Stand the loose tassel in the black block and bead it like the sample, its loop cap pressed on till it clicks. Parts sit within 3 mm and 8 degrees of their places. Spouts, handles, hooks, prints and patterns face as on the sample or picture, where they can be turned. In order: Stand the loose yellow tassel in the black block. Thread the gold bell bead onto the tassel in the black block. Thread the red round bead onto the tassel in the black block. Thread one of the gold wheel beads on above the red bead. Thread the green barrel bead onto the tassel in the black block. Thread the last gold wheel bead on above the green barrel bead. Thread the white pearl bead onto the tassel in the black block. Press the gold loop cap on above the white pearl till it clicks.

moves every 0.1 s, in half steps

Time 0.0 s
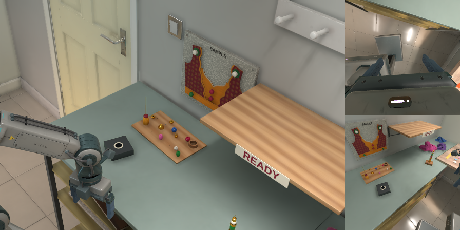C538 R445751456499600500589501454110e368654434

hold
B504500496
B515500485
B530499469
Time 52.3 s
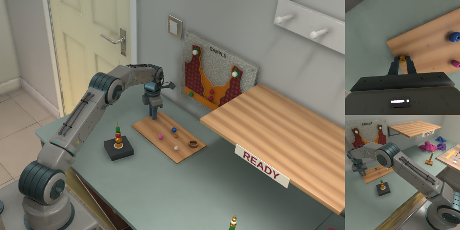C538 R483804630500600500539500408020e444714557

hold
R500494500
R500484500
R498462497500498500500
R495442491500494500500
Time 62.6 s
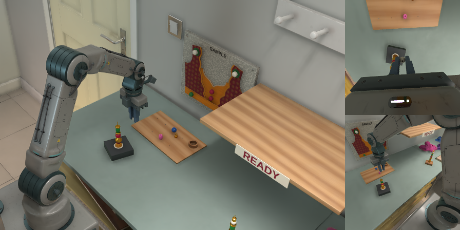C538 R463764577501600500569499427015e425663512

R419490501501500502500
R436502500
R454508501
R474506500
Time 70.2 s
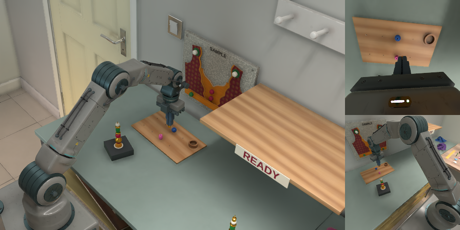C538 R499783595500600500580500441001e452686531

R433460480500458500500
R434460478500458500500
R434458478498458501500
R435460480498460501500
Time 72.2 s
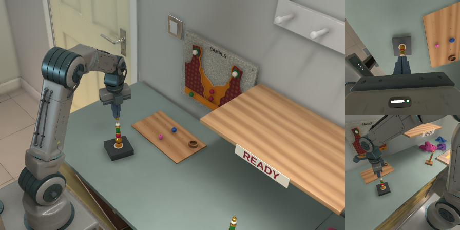C538 R449762578500600500590500544001e424660505

R502502499
R502502496
R502504493
R504506492
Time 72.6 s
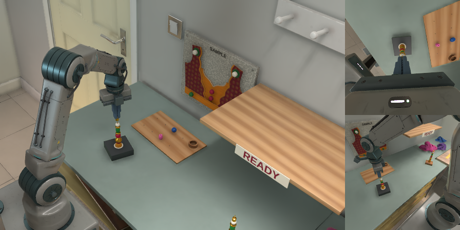C538 R449762577500600500590500544001e424660504

R502508493
R502508496
R499508498
R500510500
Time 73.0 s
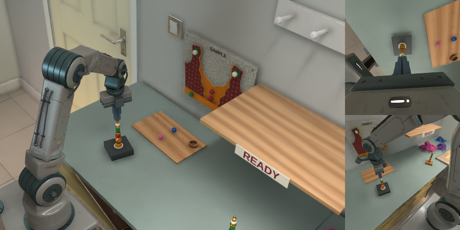C538 R449764576500600500590500544001e424660504

R500512500
R500510500
R500500500
hold
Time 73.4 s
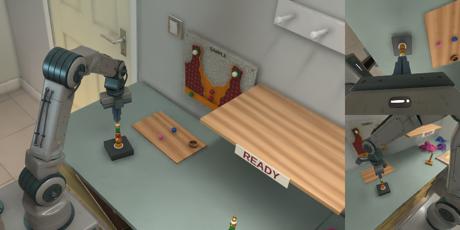C538 R449765576500600500590500544001e424660505

hold
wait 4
R500506500
R500512500
R500518500
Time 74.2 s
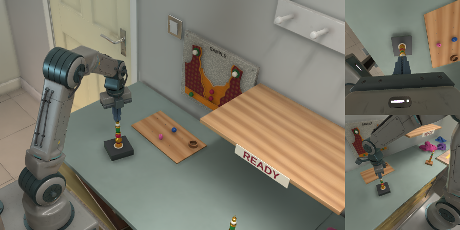C538 R449765576500600500590500544001e425660505

R500524500
R500528497
R500528497
R500530497
R499532498
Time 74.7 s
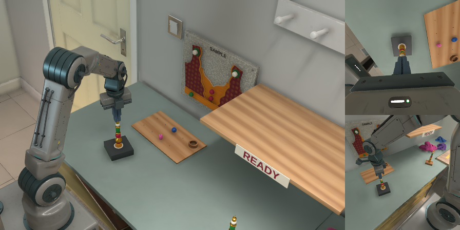C538 R449766576501600501590499544001e425660505

hold
R500534497
R502534499
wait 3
R499526498
R499518498
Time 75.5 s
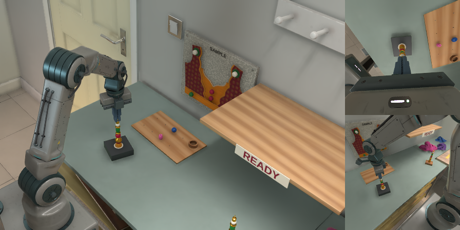C538 R449766576501600500590499544001e425661506

R500510497
R500502497
R500496497
R500494500
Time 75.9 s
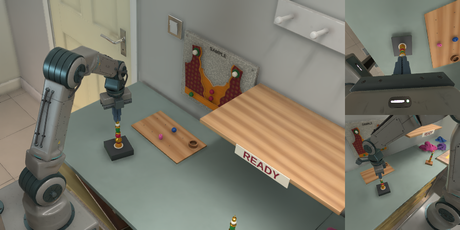C538 R449765576500600500590500544001e425660505

R500494500
hold
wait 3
R500504500
R500506500
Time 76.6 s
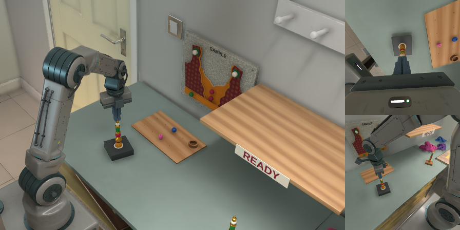C538 R449765576500600500590500544001e424660505

R502506499
R502504499
hold
hold
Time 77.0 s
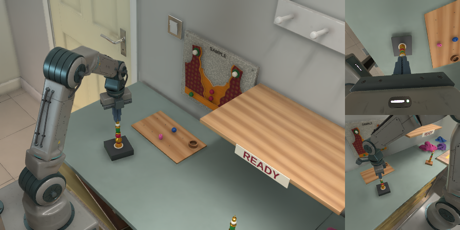C538 R449765576500600500590500544001e425660505

R500502500500500500525
hold
hold
hold
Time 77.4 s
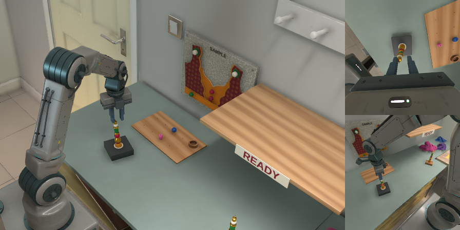C538 R449765576500600500590500544026e425660505

R500498500
R500490500
R499476498
R498458497
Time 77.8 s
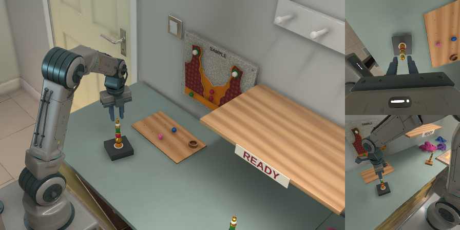C538 R449762576500600500590500544026e424660504

R493446485500500500534
R484440467
R477446455
R477454455
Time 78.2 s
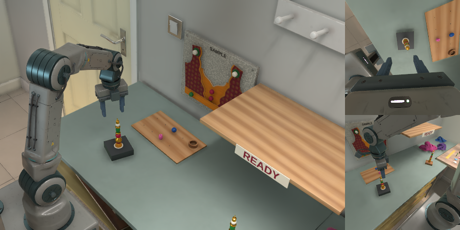C538 R446751570500600500590500544060e416657496

R484466464
R489478476
R493488485
hold
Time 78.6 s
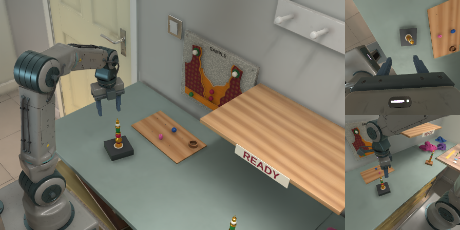C538 R444747565500600500590500544060e410655490

hold
hold
hold
hold
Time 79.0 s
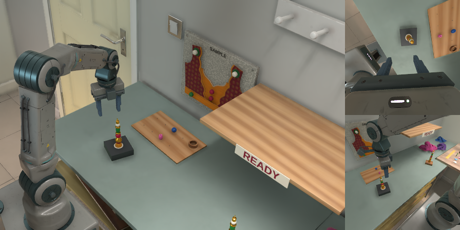C538 R444747565500600500590500544060e410655490

hold
hold
hold
hold
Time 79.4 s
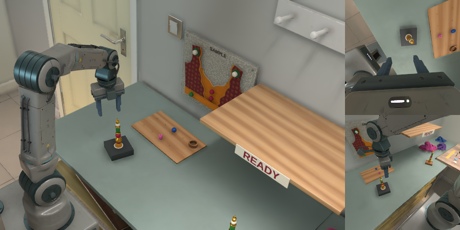C538 R444747565500600500590500544060e410655490

done
